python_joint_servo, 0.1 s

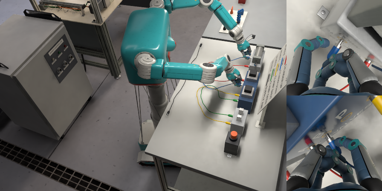R joints 80 15 -98 70 54 -65 -77, 556 -46 67, 50 -12 -86, -83 22 -51, 0, tips 0 16 97, 10 0 123, 0 -16 72, -13 0 126. L joints 85 35 -122 64 100 -18 -153, 640 215 68, 47 -20 -86, 79 -34 50, 0, tips 0 -16 97, 20 0 123, 0 16 71, -20 0 123. Torso joints 580. Base. Camera 319 -1294 1437, -21 63 -75, 98 13 -16
right.servo_j([1.395, 0.260, -1.718, 1.230, 0.938, -1.132, -1.352])
right.gripper.move(0.000)
right.move_thumb(0.000, 0.016, 0.097)
right.move_index(0.010, 0.000, 0.123)
right.move_middle(0.000, -0.016, 0.072)
right.move_ring(-0.013, 0.000, 0.126)
left.servo_j([1.490, 0.615, -2.124, 1.118, 1.746, -0.320, -2.677])
left.gripper.move(0.000)
left.move_thumb(0.000, -0.016, 0.097)
left.move_index(0.020, 0.000, 0.123)
left.move_middle(0.000, 0.016, 0.071)
left.move_ring(-0.020, 0.000, 0.123)
torso.move(0.580)
base.move(0.000, 0.000, 0.000)

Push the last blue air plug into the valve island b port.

right.servo_j([1.394, 0.260, -1.718, 1.224, 0.937, -1.130, -1.355])
right.move_thumb(0.000, 0.024, 0.085)
right.move_index(0.009, 0.000, 0.121)
right.move_middle(0.000, -0.017, 0.080)
right.move_ring(-0.010, 0.000, 0.124)
left.servo_j([1.487, 0.614, -2.121, 1.115, 1.748, -0.323, -2.682])
left.move_thumb(0.000, -0.023, 0.085)
left.move_middle(0.000, 0.017, 0.079)
